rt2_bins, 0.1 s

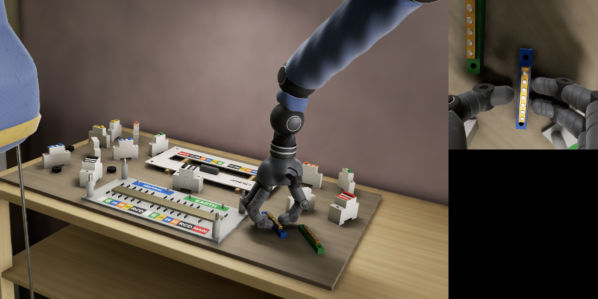R 571 -512 20, -1 0 -100, -65 76 1, 21, tips 0 -23 159, 15 21 160, -15 21 160. Base. Camera -533 -772 598, 89 32 -33, 37 -93 8

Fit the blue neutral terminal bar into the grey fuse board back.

0 128 128 127 128 128 128 220 128 128 128 128 128 128 128 128 128 128 128 128
